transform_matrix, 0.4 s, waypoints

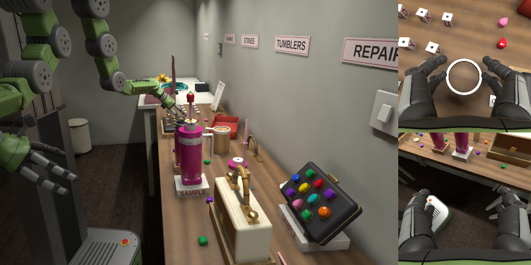R 259 -431 191, 57 50 -65, 64 -76 -2, 126, tips 18 -74 147, 18 74 147, -18 74 147, -18 -74 147. L 373 618 26, 60 29 -75, 43 -90 0, 66, tips 18 41 147, 18 -41 146, -18 -45 147, -18 43 147. Base. Camera 654 -986 513, -10 93 -35, 99 10 0
right matrix: 0.507 0.644 0.573 0.259 0.410 -0.765 0.496 -0.431 0.758 -0.016 -0.652 0.191; gripper: 0.126; thumb: 0.018 -0.074 0.147; index: 0.018 0.074 0.147; middle: -0.018 0.074 0.147; ring: -0.018 -0.074 0.147
left matrix: 0.677 0.429 0.598 0.373 0.320 -0.903 0.286 0.618 0.663 -0.002 -0.749 0.026; gripper: 0.066; thumb: 0.018 0.041 0.147; index: 0.018 -0.041 0.146; middle: -0.018 -0.045 0.147; ring: -0.018 0.043 0.147
base: 0.000 0.000 0.000

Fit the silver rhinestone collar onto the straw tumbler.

right matrix: 0.506 0.644 0.573 0.259 0.411 -0.765 0.496 -0.430 0.758 -0.016 -0.652 0.191
left matrix: 0.685 0.421 0.594 0.375 0.319 -0.907 0.275 0.608 0.655 0.001 -0.756 0.063; middle: -0.018 -0.035 0.146; ring: -0.018 0.036 0.147
